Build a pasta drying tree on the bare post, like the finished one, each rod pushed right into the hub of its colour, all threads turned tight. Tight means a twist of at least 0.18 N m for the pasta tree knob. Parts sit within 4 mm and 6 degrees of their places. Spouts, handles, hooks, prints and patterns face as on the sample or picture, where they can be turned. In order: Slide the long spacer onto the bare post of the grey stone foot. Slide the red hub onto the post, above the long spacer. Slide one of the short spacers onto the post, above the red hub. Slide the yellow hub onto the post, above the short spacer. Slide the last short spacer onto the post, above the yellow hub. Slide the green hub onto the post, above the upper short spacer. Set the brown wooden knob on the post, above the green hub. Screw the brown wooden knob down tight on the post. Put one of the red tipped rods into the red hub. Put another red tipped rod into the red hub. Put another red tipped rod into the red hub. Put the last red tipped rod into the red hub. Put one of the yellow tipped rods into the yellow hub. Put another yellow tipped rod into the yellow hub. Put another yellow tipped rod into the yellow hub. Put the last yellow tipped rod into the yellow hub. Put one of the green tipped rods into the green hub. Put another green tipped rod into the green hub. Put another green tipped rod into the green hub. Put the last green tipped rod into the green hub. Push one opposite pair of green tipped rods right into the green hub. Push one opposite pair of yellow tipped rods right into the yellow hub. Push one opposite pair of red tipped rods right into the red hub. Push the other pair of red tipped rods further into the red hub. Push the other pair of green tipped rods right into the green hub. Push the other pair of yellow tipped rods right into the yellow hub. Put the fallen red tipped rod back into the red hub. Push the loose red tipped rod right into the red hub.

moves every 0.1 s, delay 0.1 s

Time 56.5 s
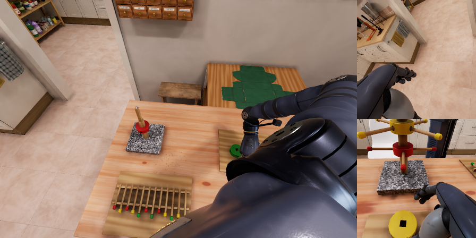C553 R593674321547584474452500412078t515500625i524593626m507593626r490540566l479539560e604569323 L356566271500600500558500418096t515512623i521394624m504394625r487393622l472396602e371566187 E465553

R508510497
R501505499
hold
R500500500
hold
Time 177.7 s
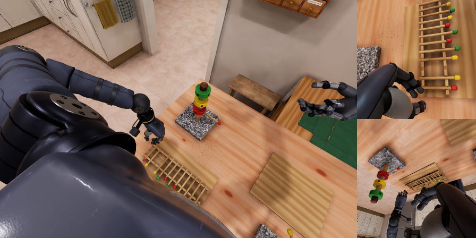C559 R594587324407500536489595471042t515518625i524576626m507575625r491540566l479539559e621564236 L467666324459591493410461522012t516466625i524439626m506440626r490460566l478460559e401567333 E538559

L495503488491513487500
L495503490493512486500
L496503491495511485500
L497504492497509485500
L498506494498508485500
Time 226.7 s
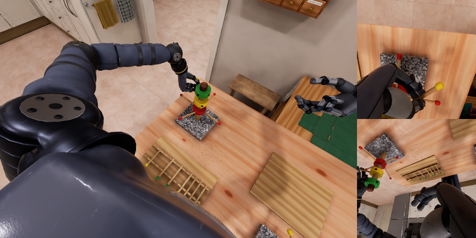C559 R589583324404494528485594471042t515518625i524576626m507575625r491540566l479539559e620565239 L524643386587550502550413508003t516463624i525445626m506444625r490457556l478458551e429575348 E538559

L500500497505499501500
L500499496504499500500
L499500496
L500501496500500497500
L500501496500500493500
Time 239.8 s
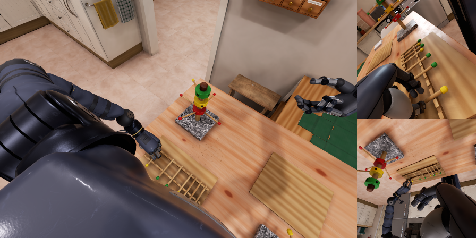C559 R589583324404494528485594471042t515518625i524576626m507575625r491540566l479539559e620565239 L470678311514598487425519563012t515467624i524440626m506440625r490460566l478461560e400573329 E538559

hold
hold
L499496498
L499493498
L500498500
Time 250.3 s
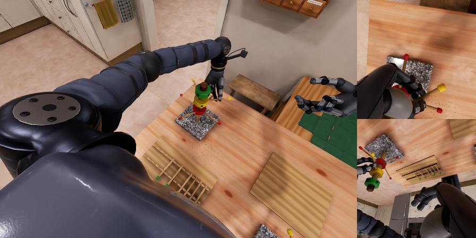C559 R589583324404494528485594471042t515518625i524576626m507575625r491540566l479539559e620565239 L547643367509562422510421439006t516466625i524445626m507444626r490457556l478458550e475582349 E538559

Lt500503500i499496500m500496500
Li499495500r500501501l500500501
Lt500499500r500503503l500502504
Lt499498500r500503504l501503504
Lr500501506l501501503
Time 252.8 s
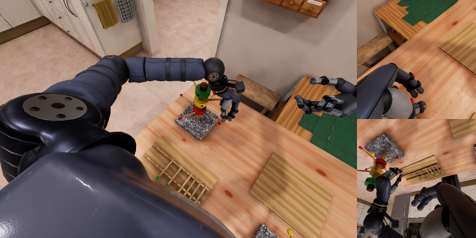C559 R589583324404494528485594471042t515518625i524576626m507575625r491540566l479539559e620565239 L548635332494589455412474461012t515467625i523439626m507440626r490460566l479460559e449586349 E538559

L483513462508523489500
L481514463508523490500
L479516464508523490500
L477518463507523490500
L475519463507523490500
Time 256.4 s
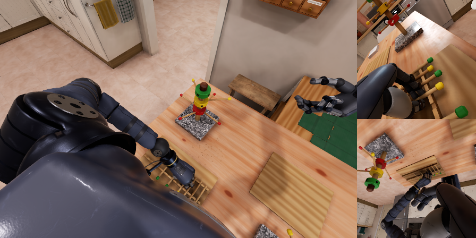C559 R589583324404494528485594471042t515518625i524576626m507575625r491540566l479539559e620565239 L506684281515598488425519563004t515464625i524444626m507444626r490460566l479460559e425596335 E538559

L500499500t501487496i499506498r500500497
L500497500t501488496r500500497l501499498
L500494500i498507497m500506497l501499498
L500491500r500500497l501499498
L500488500r500500497l500500498
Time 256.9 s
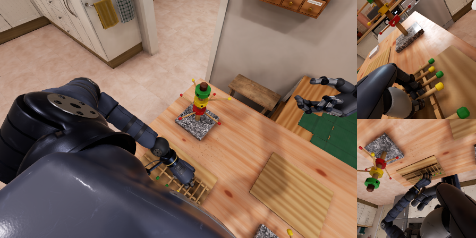C559 R589583324404494528485594471042t515518625i524576626m507575625r491540566l479539559e620565239 L506682281514598488425519563003t515463625i524445626m506444626r490460561l479459555e425596335 E538559

L500487500
L500488500i499506498r500499497l500500498
L500491500
L500494500
Lr499499499l500499499
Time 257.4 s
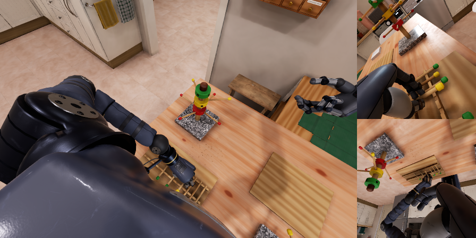C559 R589583324404494528485594471042t515518625i524576626m507575625r491540566l479539559e620565239 L506676281515598488425519563003t515463625i524445626m506444625r491459557l479459552e422593335 E538559

hold
hold
L500489503503503502500t502488496r500498499
L499478510507507504500
L497471522509512506500
L495467531510517508500
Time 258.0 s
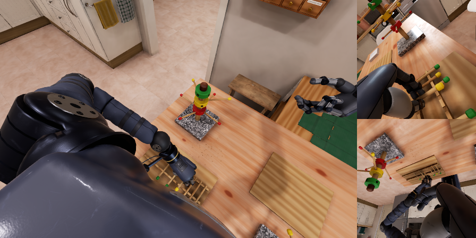C559 R589583324404494528485594471042t515518625i524576626m507575625r491540566l479539559e620565239 L506671283511599492428514568003t515463625i524445626m506444625r490457556l478458551e421591336 E538559

L495468537510521509500
L494472540509522509500
L494475543510521508500
L493477546511520507500
L493479548513517506500
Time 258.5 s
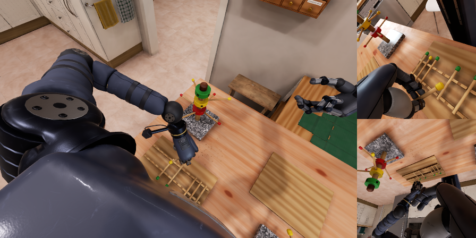C559 R589583324404494528485594471042t515518625i524576626m507575625r491540566l479539559e620565239 L503656301498600508453492588003t515463625i524445626m506444625r490457556l478458551e426577346 E538559

L494482550516514504500
L495486550519510503500
L495488550520507502500
L496490551521505502500
L498493551522505502500
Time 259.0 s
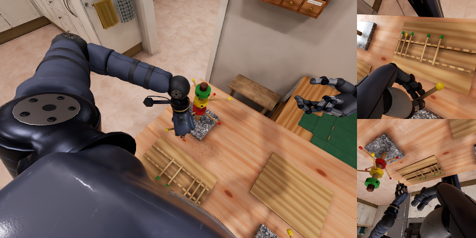C559 R589583324404494528485594471042t515518625i524576626m507575625r491540566l479539559e620565239 L499646329496593538479462590003t515463625i524445626m506444625r490457556l478458551e426569349 E538559

L501497547520505503500
L504499542516506503500
L508500533511505503500
L510501523507504503500
L509501513e512498505
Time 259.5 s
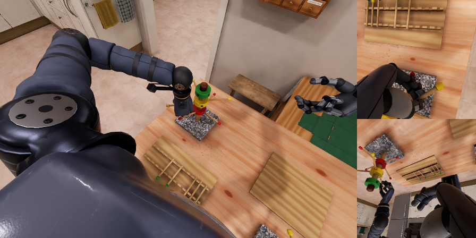C559 R589583324404494528485594471042t515518625i524576626m507575625r491540566l479539559e620565239 L501643358498573568491432573003t515463625i524445626m506444625r490457556l478458551e429567350 E538559

L506500505e507498503
L504500501
hold
hold
R496508495499504500500
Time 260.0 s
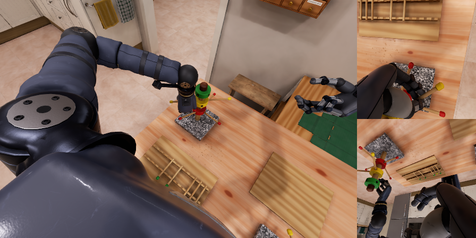C559 R589583324404494528485594471042t515518625i524576626m507575625r491540566l479539559e620565239 L504643362498571570493430571003t515463625i524445626m506444625r490457556l478458551e432567352 E538559

R493518490498508501500
R491528482495515502500 L500499499501500500500
R489535476493521503500
R490538471493523503500
R492537468494524503500e506507439
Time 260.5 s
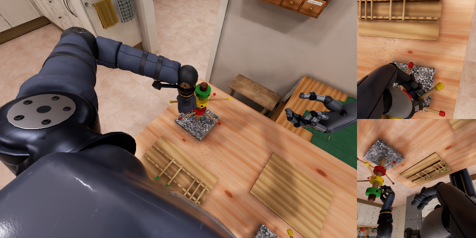C559 R585594318412494548476592468042t515518625i524576626m507575625r491540566l479539559e624572222 L504643362498571571493429570003t515463625i524445626m506444625r490457556l478458551e432567351 E538559

R495536467494524502500e502502440
R497535467494524501500
R498534466494523501500
R499531468495521501500
R500522477496515501500
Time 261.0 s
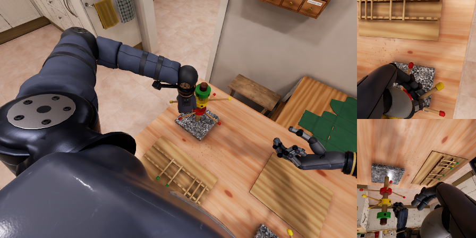C559 R584614301443499582459587473042t515518625i524576626m507575625r491540566l479539559e624574191 L504643362498571571493429570003t515463625i524445626m506444625r490457556l478458551e432567352 E538559

R501513486497509501500
R501506494499505500500
hold
hold
hold
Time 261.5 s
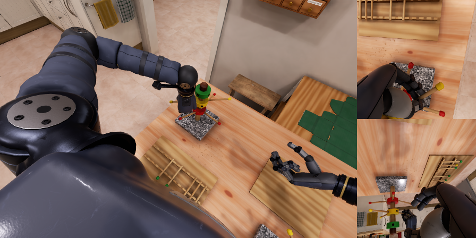C559 R584621294458501591454586477042t515518625i524576626m507575625r491540566l479539559e622572181 L504643362498571571493429570003t515463625i524445626m506444625r490457556l478458551e432567351 E538559

L501500499
L502500499
L503500500
L503499500t502487496m500505498
L503500500503500500500
L503501499506500500500
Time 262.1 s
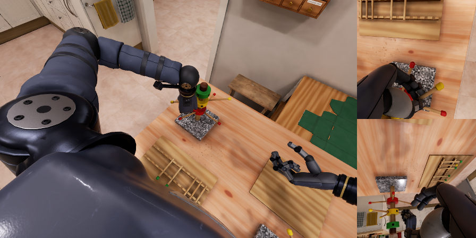C559 R584621294457501590454586477042t515518625i524576626m507575625r491540566l479539559e622572182 L505643361498571571493429570003t515463625i524445626m506444625r490457556l478458551e433567352 E538559

L503501499508500500500
L503501499508500500500
hold
L502499500
hold
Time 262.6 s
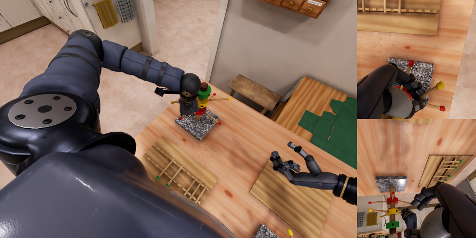C559 R584621294457501590454586477042t515518625i524576626m507575625r491540566l479539559e622572182 L506643361498562578493422562003t517462625i524444626m507444626r490457556l478458551e436569352 E538559

hold
L502498501494501500500
L502497502488500499500
L502498501491500499500
L502499501
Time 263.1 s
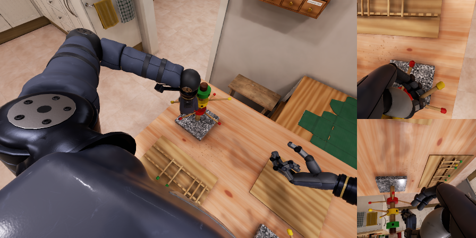C558 R584621294457501590454586477042t515518625i524576626m507575625r491540566l479539559e622572182 L506643362498569573493427568003t517462625i524444626m507444626r490457556l478458551e435568352 E538559

hold
hold
L503499500t499491497i498505498m499504498
Lt500497499i499502499m500501499
Lt500501500i500499500m500499500
L503498500t500502500i501498500m500498500
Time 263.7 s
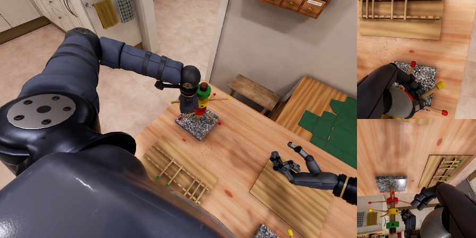C559 R584621294457501590455586477042t515518625i524576626m507575625r491540566l479539559e622572182 L506643362498571571493429570004t517463625i524444626m507443626r490457556l478458551e435568352 E538559

L501495496t500503500i500497500m500497500
L498493492t500504500i500496500m500496500
L497493491498498499500t499503500m500498500r500501502l500501501
L497495489496496498500i500499500r500502504
L499500480493494498500r500503505l500502505
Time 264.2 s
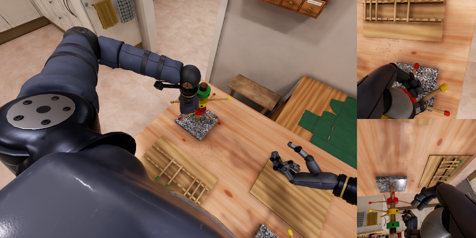C559 R584621294457501590454586477042t515518625i524576626m507575625r491540566l479539559e622572182 L506641359498571571493430571012t517467625i524440626m507439626r490457556l478458551e433567352 E538559

L502507468490490497500t499499500m499501500r500501506l500501504
L505514458489487497500
L506520453488486497500r500500503l501500502
L507524451488485497500r500500502
L508525451489485497500r500500502l500500502e510520497
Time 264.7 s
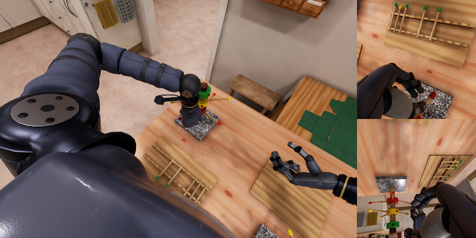C559 R584621294457501590454586477042t515518625i524576626m507575625r491540566l479539559e622572182 L507646340490583555474445579012t516467625i524439626m506440626r490459563l478460556e435572351 E538559

L508524451489486495500r500500502l500500502e506520495
L508524452487487493500e500521492
L507524451486487491500
L507523452485488489500l501500501
L507522451484489487500
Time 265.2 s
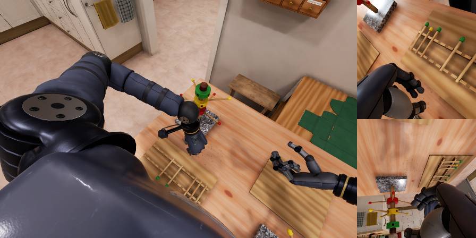C559 R584621294457501590454586477042t515518625i524576626m507575625r491540566l479539559e622572182 L511660312487594530448468579012t515467625i524439626m506440626r490459566l478460559e437584347 E538559

L506522451483489486500
L506521451482489486500
L506520453483489487500
L506518458486490490500
L505516466489492493500
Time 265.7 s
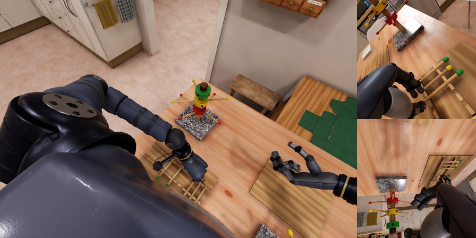C559 R584621294457501590454586477042t515518625i524576626m507575625r491540566l479539559e622572182 L515672283508600498428507569012t515467625i524439626m506440626r490459566l479460559e430597337 E538559

L503512478494496496500
L501508489498499498500
L500505497
hold
hold
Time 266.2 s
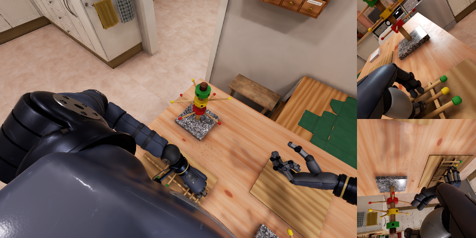C558 R584621294457501590454586477042t515518625i524576626m507575625r491540566l479539559e622572182 L517678272515598488424519563012t515467625i524439626m506440626r490459566l479460559e429604330 E538559

hold
L500503500
L500506500
L500510500
L500512500
L500510500
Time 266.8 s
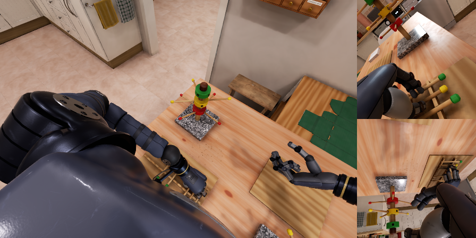C559 R584621294457501590454586477042t515518625i524576626m507575625r491540566l479539559e622572182 L517680272515598488424519563012t515467625i524439626m506440626r490459566l479460559e430605330 E538559

L500506500
hold
hold
Lt499500499
hold
Lt500494500i500505500m500505500
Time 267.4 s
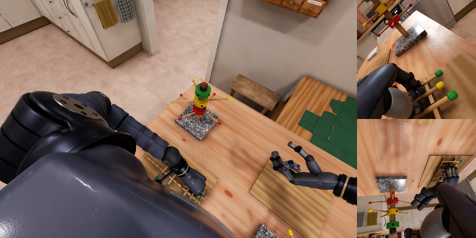C559 R584621294457501590454586477042t515518625i524576626m507575625r491540566l479539559e622572182 L517683272515598488424519563011t515466625i524439626m506440626r490459566l479460559e431605330 E538559

L499500500t500496500i500506499m500506499
L499501500499499501500t500495500i499507499m500506499
Lt500498499i499502499m500502499
L500500500500500500500t501493498i499502499m500502499r500500499l500500499
Lt501488496i499504499m500504498r500500497l500500497
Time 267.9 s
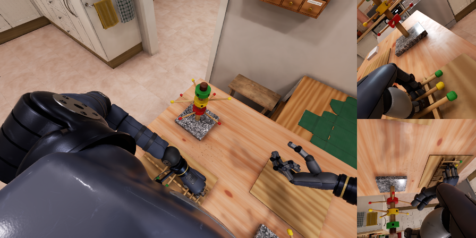C558 R584621294457501590454586477042t515518625i524576626m507575625r491540566l479539559e622572182 L517684272514598487424519562005t515464625i524444626m506444626r490459566l479460559e431605330 E538559

Lt501488496i499505499m500505498
Li499506498r500500497l501500497
Lm499506497r500500497l501500498
L500497499l500500498
L500494500r500500497l500500498
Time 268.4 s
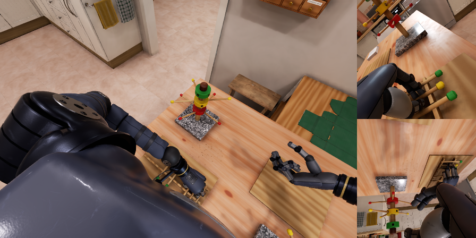C559 R584621294457501590454586477042t515518625i524576626m507575625r491540566l479539559e622572182 L517684272514598488424519562003t515462624i524444626m507444626r490460562l479460556e431605330 E538559

L499491500
L499488500r500499497l500499498
L500487500
L500489500
L501491500r499499498l500499498
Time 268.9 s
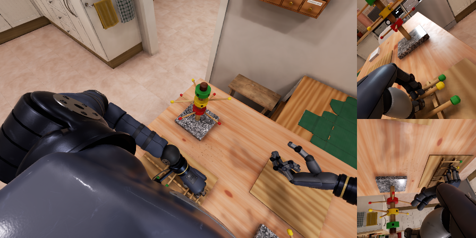C559 R584621294457501590454586477042t515518625i524576626m507575625r491540566l479539559e622572182 L516678272514598488424519562003t515462624i524444625m506444625r490459558l479460553e429604330 E538559

L500494500
hold
Lr500499499
hold
hold
L501494507501498503500
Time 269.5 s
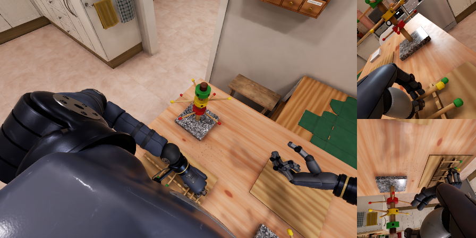C559 R584621294457501590454586477042t515518625i524576626m507575625r491540566l479539559e622572182 L516676272514598488424519562003t515462624i524444625m506444625r490458556l478458551e428603330 E538559

L503487516502494507500
L506482528505489511500
L507480538507485514500
L509479543508483514500
L510479545508482514500
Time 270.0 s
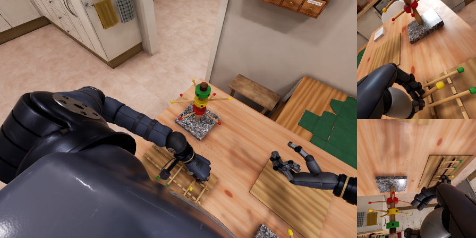C558 R584621294457501590454586477042t515518625i524576626m507575625r491540566l479539559e622572182 L518669284500600495414503550003t515462624i524444625m506444625r490457556l478459551e428602332 E538559

L511478546507483516500
L511478547506484518500
L512478547504485519500
L512478547503487520500
L512478546502489522500
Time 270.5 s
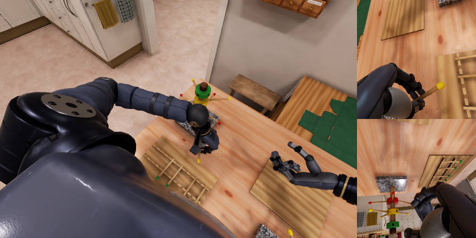C559 R584621294457501590454586477042t515518625i524576626m507575625r491540566l479539559e622572182 L524655312466594502407466517003t515462624i524444625m506444625r490457556l478459551e440599339 E538559

L512479545501490522500
L511481542502491520500e541483514
L509483539502492518500
L505488533502493514500
L503493525502495509500
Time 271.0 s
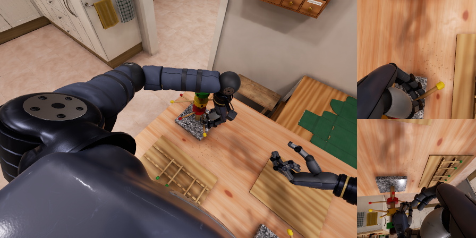C559 R584621294457501590454586477042t515518625i524576626m507575625r491540566l479539559e622572182 L528645334436577496423436501003t515462624i524444625m506444625r490457556l478459551e461591346 E538559

L501496516502498505500
L500498509
L499500504501500500500
hold
hold
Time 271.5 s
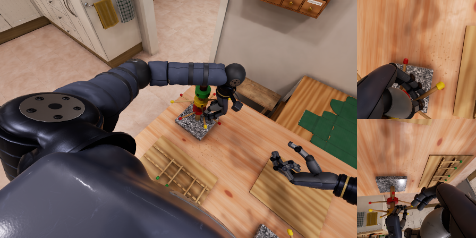C559 R584621294457501590454586477042t515518625i524576626m507575625r491540566l479539559e622572182 L528642342429571495430429496003t515462624i524444625m506444625r490457556l478459551e466588347 E538559

hold
R503501510500495500500
R507502521500490499500
R511504534500484498500
R513507543500480498500
R508508545500478498500e498512569
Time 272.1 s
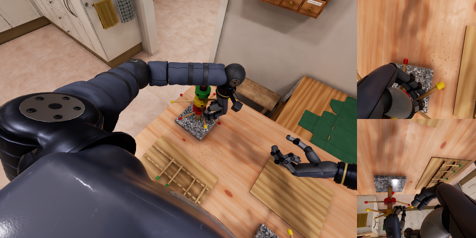C558 R586622300448502585458587473042t515518625i524576626m507575625r491540566l479539559e623577193 L528642342430571495429429496003t515462624i524444625m506444625r490457556l478459551e466588348 E538559

R501509543501478496500 L500500500
R493510541501479494500
R486511539501480492500
R481510538501481491500
R480509536500483492500
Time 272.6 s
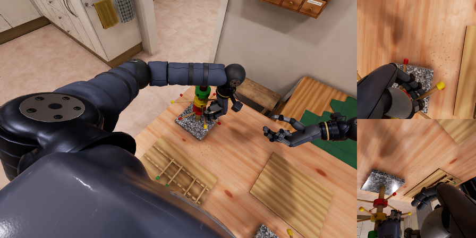C559 R585628325416507554482590460042t515518625i524576626m507575625r491540566l479539559e618581231 L528642342429571495429429496003t515462624i524444625m506444625r490457556l478459551e466588347 E538559

R486506527500489495500
R493503516500495497500
R499501506
hold
hold
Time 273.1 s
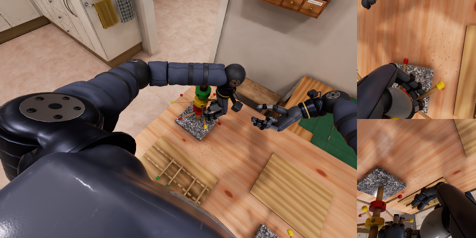C559 R578631336408514537497591458042t515518625i524576626m507575625r491540566l479539559e607580252 L528643342430571495429429496003t515462624i524444625m506444625r490457556l478459551e467588347 E538559

hold
L500501502499500500500
R499500500 L500501503
L500501504
L501500504
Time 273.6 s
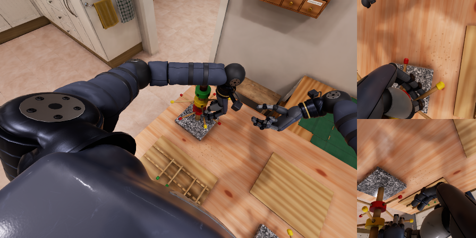C559 R578631336408514537497591458042t515518625i524576626m507575625r491540566l479539559e607580252 L528643342429571494429429496003t515462624i524444625m506444625r490457556l478459551e467588347 E538559

L501500504500500503500
L501501503500500507500
L501501503500500508500
L500501503500500507500
L500501503500500505500
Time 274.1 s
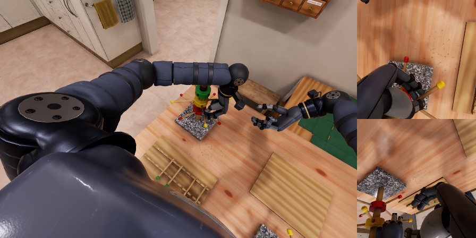C558 R578631336408514538497591458042t515518625i524576626m507575625r491540566l479539559e607580252 L529643344424565494435424497003t516462624i524444625m506444625r490457556l478459551e471588347 E538559

hold
L499500502
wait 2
L499500501t498489496m500505498r500499500
L499500500
hold
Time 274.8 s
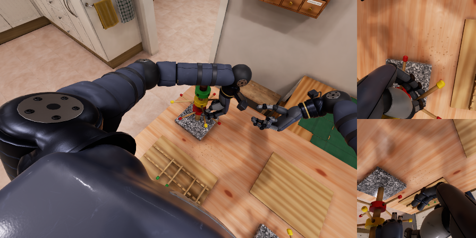C558 R578631336408514538497591458042t515518625i524576626m507575625r491540566l479539559e607580252 L529643344421562494438421497003t516462624i524444625m506444625r490457556l478459551e473588347 E538559

hold
Lt499494498i499503499m500502499
Lt501500500i500500501m500501500
Lt500501500i500498500m500498500
Lt500503500i500497500m500497500
Li500497499m500497500
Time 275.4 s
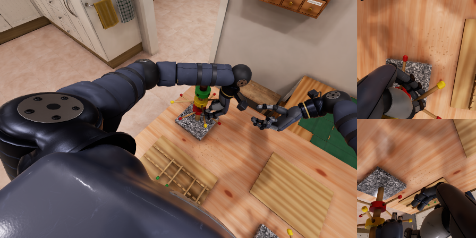C558 R578631336408514537497591458042t515518625i524576626m507575625r491540566l479539559e607580252 L529643344421562494439421497006t516464625i524443626m506443626r490457556l478459551e473588347 E538559

Lm500498500
Lr500502503l500500502
Lt499501500m500499500r500501503l500501503
Lr500502506l501502506
L500500500l500501503
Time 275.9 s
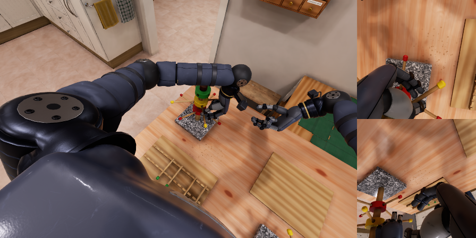C559 R578631336408514537497591458042t515518625i524576626m507575625r491540566l479539559e607580252 L529643344421561494439421497011t516466624i524440625m506440625r490458557l478459552e473588347 E538559

L502498499
L507495498r500500502l500500502
L509492497500500499500r500500502
L506491496499501498500r500500502
L497488492498503494500r500500502l500500502
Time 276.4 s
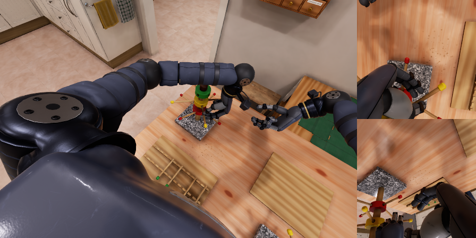C559 R578631336408514537497591458042t515518625i524576626m507575625r491540566l479539559e607580252 L531641343422562494438422497012t515467624i524440625m506440626r490459563l478460557e475587346 E538559

L485483487496506488500
L473482483494508482500l501500501
L464486480492508479500r500501501
L459492478492507478500l501501501
L458498476493507478500
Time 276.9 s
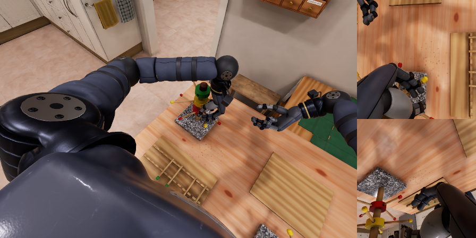C559 R578631336408514537497591458042t515518625i524576626m507575625r491540566l479539559e607580252 L522634336439579496421440511012t515467624i524440625m506440626r490459566l479460559e454587348 E538559

L459505474493509478500
L459512472494510478500
L461519471495511479500
L463526469496513481500
L468532470497514483500
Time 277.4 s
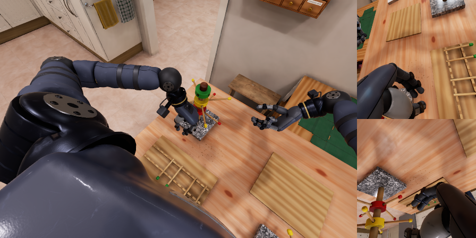C559 R578631336408514537497591458042t515518625i524576626m507575625r491540566l479539559e607580252 L503637323472596493408475529012t515467624i524440625m506440626r490460566l479461560e413578338 E538559

L474536472498514484500
L480538474499512486500
L484537477499511488500
L488535480498510490500
L492533483498508491500
